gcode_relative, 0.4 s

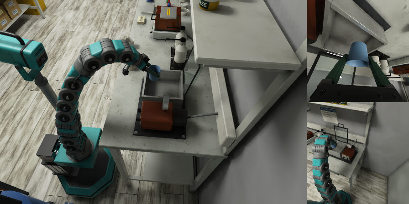R 538 255 1032, 56 33 -76, -51 86 1, 65. Camera 584 -464 1715, -4 60 -80, 100 9 1

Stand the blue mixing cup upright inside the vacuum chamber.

G91 G1 X38.5 Y-6.4 Z-63.2 A-0.2 B0.0 C-7.0 S59.0
